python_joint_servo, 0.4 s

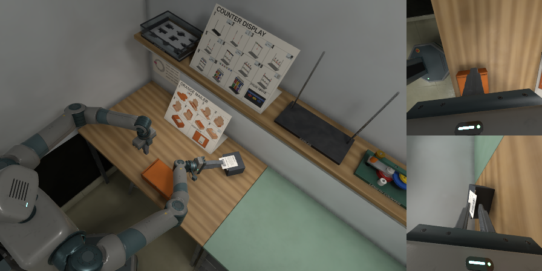R joints 62 12 -92 51 -9 -73 20, 903 -248 898, 80 -54 -24, -21 13 -97, 25. L joints 74 24 -77 91 75 -97 -24, 636 96 968, 0 0 -100, 100 2 0, 0. Torso joints 792. Base. Camera 143 -548 2308, 49 29 -82, 64 -76 11
right.servo_j([1.081, 0.202, -1.607, 0.882, -0.162, -1.272, 0.347])
right.gripper.move(0.025)
left.servo_j([1.285, 0.420, -1.341, 1.597, 1.310, -1.687, -0.423])
left.gripper.move(0.000)
torso.move(0.792)
base.move(0.000, 0.000, 0.000)

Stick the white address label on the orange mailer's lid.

right.servo_j([1.083, 0.193, -1.604, 0.842, -0.163, -1.241, 0.349])
base.move(0.000, 0.000, 0.001)
